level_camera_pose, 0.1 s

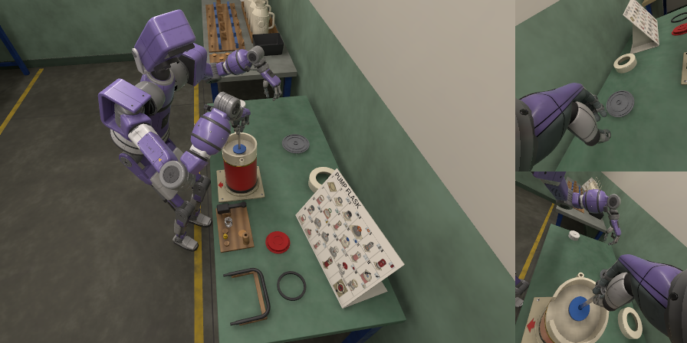R -75 777 920, 0 100 0, 38 0 92, 0, tips 16 38 124, 24 53 126, 7 54 125, -10 43 56. L 72 891 1326, 0 100 -1, -85 1 52, 25, tips 15 -27 124, 24 -67 126, 6 -66 125, -10 -40 66. Base. Camera 1122, 0 75 67, 100 0 0
R481694480500600500538500592000t500500500i500500500m500500500r500500500 L518723581500600499415501552025t500500500i500500500m500500500r500500500 B500500500

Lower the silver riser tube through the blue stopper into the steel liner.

R481705480500600500538500593000t500507498i499496499m500497499
